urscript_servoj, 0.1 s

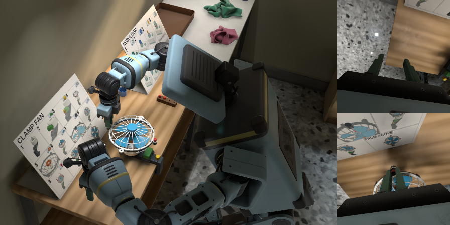R joints 133 11 -92 73 98 -93 72, 578 -29 143, 0 -1 -100, -16 -99 1, 11. L joints 129 55 -84 100 -85 100 36, 530 311 152, 1 0 -100, -17 -99 0, 53. Torso joints 307. Base. Camera 229 1087 1303, 7 -73 -68, -98 -17 8
servoj([2.3147, 0.1900, -1.5983, 1.2761, 1.7150, -1.6237, 1.2521]) # right
rq_move(229) # right
servoj([2.2505, 0.9529, -1.4625, 1.7378, -1.4874, 1.7384, 0.6217]) # left
rq_move(132) # left
set_torso([0.307])
set_base([0.000, 0.000, 0.0000])

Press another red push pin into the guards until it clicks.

servoj([2.2989, 0.1929, -1.6050, 1.2800, 1.7048, -1.6124, 1.2514]) # right
rq_move(254) # right
servoj([2.2503, 0.9506, -1.4629, 1.7340, -1.4878, 1.7386, 0.6202]) # left
